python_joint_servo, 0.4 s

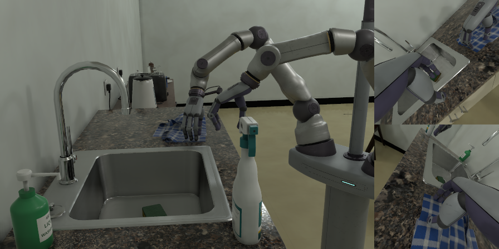R joints 17 19 96 20 40 -71, 489 -371 929, 2 2 -100, 81 59 2, 52, tips 17 17 137, 26 86 138, 5 86 138, -15 86 134. L joints -41 41 76 -18 40 4, 545 -118 1036, 0 0 -100, -72 69 0, 52, tips 17 -17 137, 26 -85 138, 5 -86 138, -15 -86 134. Camera 1336 766 1387, -55 -78 -28, -81 58 -3
right.servo_j([0.292, 0.325, 1.672, 0.351, 0.691, -1.241])
right.gripper.move(0.052)
right.move_thumb(0.017, 0.017, 0.137)
right.move_index(0.026, 0.086, 0.138)
right.move_middle(0.005, 0.086, 0.138)
right.move_ring(-0.015, 0.086, 0.134)
left.servo_j([-0.718, 0.724, 1.320, -0.311, 0.700, 0.076])
left.gripper.move(0.052)
left.move_thumb(0.017, -0.017, 0.137)
left.move_index(0.026, -0.085, 0.138)
left.move_middle(0.005, -0.086, 0.138)
left.move_ring(-0.015, -0.086, 0.134)

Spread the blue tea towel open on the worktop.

right.servo_j([0.309, 0.348, 1.688, 0.383, 0.665, -1.289])
right.move_middle(0.005, 0.086, 0.139)
right.move_ring(-0.015, 0.085, 0.134)
left.servo_j([-0.718, 0.726, 1.316, -0.310, 0.702, 0.075])
left.move_index(0.025, -0.085, 0.138)
left.move_middle(0.005, -0.085, 0.138)
